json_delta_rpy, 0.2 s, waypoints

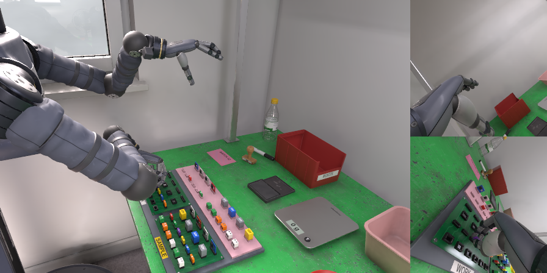R 411 -9 792, 2 -45 -89, 99 -10 7, 0, tips 13 40 123, 24 53 125, 6 54 125, -10 43 56, -22 42 51. L 586 -26 1192, 64 -18 -74, -71 20 -67, 96, tips 15 12 123, 21 -106 124, 4 -106 125, -13 -107 122, -28 -104 102. Base. Camera 164 -823 1421, 42 78 -46, 89 -46 3

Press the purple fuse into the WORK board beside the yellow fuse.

{"right": {"position": {"x": -2.8, "y": -1.1, "z": -12.1}, "rotation": {"roll": 0.1, "pitch": 0.1, "yaw": 0.0}, "thumb": {"thumb_x": 9.0, "thumb_y": 41.7, "thumb_z": -26.9}, "index": {"index_x": -5.8, "index_y": -22.4, "index_z": -11.8}, "middle": {"middle_x": -1.3, "middle_y": -23.2, "middle_z": -15.0}, "ring": {"ring_x": -0.1, "ring_y": 0.2, "ring_z": -0.2}, "little": {"little_x": 0.3, "little_y": 0.0, "little_z": 0.4}}, "left": {"position": {"x": 0.7, "y": 0.1, "z": 0.0}}}
